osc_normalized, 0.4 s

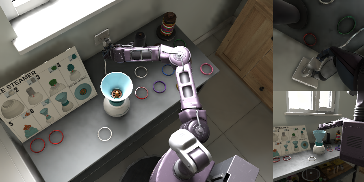R 640 -394 126, 86 -48 -18, -9 20 -98, 35, tips 12 14 104, 20 63 106, 5 61 105, -8 37 47, -18 35 43. Base. Camera 167 222 1306, 16 -37 -91, -84 -53 7

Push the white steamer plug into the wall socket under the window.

[-0.014, 0.007, 0.087, 0.390, -0.142, -0.031, 0.50, 0.000, 0.000, 0.000, 0.000, 0.000, 0.000, 0.000, 0.000, 0.000, 0.000, 0.000, 0.000, 0.000, 0.000, 0.000, 0.000, 0.000, 0.000]
